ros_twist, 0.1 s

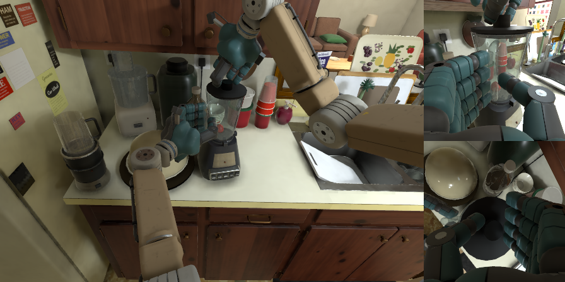R 720 -309 414, 50 -7 -86, 30 -92 25, 35, tips 0 -31 180, 43 30 184, 14 30 184, -14 30 184, -43 30 184. L 687 -215 292, 35 -94 -3, -94 -35 0, 11, tips 0 19 180, 43 -18 183, 14 -18 183, -14 -18 183, -43 -18 183. Camera 200 164 699, 59 -51 -62, -62 -79 5

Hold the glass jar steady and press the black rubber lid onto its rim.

right_twist: {linear: {x: 0.000, y: 0.000, z: 0.000}, angular: {x: 0.00, y: 0.00, z: 0.00}}
right_gripper: {position: 0.055}
right_thumb: {thumb_x: 0.000, thumb_y: 0.000, thumb_z: 0.000}
right_index: {index_x: 0.000, index_y: 0.000, index_z: 0.000}
right_middle: {middle_x: 0.000, middle_y: 0.000, middle_z: 0.000}
right_ring: {ring_x: 0.000, ring_y: 0.000, ring_z: 0.000}
right_little: {little_x: 0.000, little_y: 0.000, little_z: 0.000}
left_twist: {linear: {x: 0.000, y: 0.000, z: 0.000}, angular: {x: 0.00, y: 0.00, z: 0.00}}
left_gripper: {position: 0.000}
left_thumb: {thumb_x: 0.000, thumb_y: 0.000, thumb_z: 0.000}
left_index: {index_x: 0.000, index_y: 0.000, index_z: 0.000}
left_middle: {middle_x: 0.000, middle_y: 0.000, middle_z: 0.000}
left_ring: {ring_x: 0.000, ring_y: 0.000, ring_z: 0.000}
left_little: {little_x: 0.000, little_y: 0.000, little_z: 0.000}
